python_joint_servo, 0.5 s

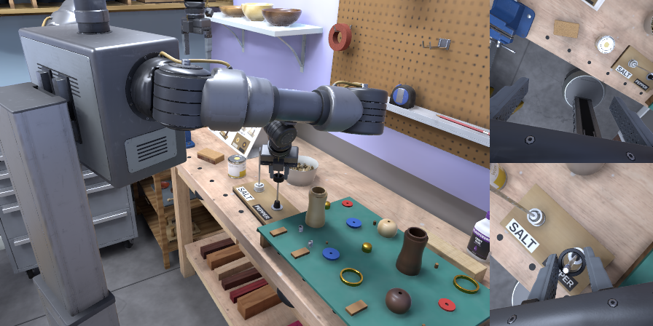R joints 80 33 -102 113 -57 -31 -54, 516 -140 150, 35 25 -91, 58 -81 0, 34. L joints 135 26 -130 89 -74 40 144, 555 289 468, 0 0 -100, 0 -100 0, 110. Torso joints 925. Base. Camera -319 -783 725, 65 61 -45, 69 -72 1
right.servo_j([1.397, 0.574, -1.774, 1.975, -0.991, -0.536, -0.941])
right.gripper.move(0.034)
left.servo_j([2.359, 0.453, -2.273, 1.555, -1.296, 0.696, 2.518])
left.gripper.move(0.110)
torso.move(0.925)
base.move(0.000, 0.000, 0.000)

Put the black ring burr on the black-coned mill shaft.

right.servo_j([1.224, 0.558, -1.825, 1.810, -0.769, -0.598, -1.182])
right.gripper.move(0.029)
left.servo_j([2.360, 0.454, -2.273, 1.555, -1.296, 0.696, 2.517])
